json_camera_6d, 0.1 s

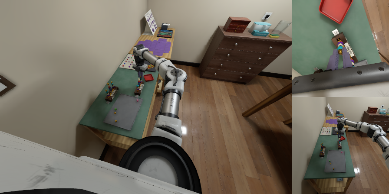R -46 -178 829, -1 61 79, 86 41 -31, 12. Base. Camera 655, 0 -62 -79
{"arm": {"position": [-0.046, -0.178, 0.829], "rotation": [0.512, -0.676, 0.529, 0.859, 0.408, -0.310], "gripper": 0.012}, "base": [0.000, 0.000, 0.000]}

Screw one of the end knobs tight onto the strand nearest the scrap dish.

{"arm": {"position": [-0.046, -0.178, 0.829], "rotation": [0.243, -0.766, 0.596, 0.970, 0.191, -0.150], "gripper": 0.000}, "base": [0.000, 0.000, 0.000]}
